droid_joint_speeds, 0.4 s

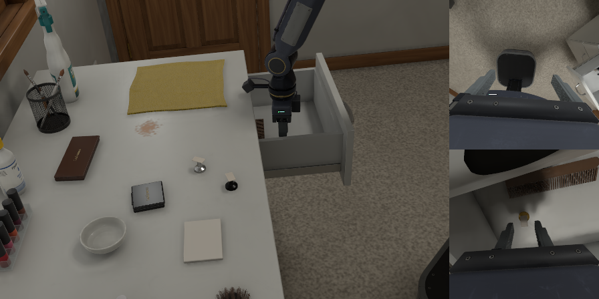R joints 62 60 -11 78 3 24 -13, 246 -620 645, 0 0 -100, -82 -57 0, 40. L joints -42 36 5 92 -18 68 56, 371 -71 1051, 0 0 -100, 0 -100 0, 110. Torso joints 536. Camera 1157 100 1473, -55 -58 -60, -67 73 -9

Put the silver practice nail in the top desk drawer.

[-0.21, -0.61, -0.15, 0.36, 0.01, 0.27, 0.19, 0.54, 0.00, 0.00, 0.00, 0.00, 0.00, 0.00, 0.00, 0.00, 0.000]
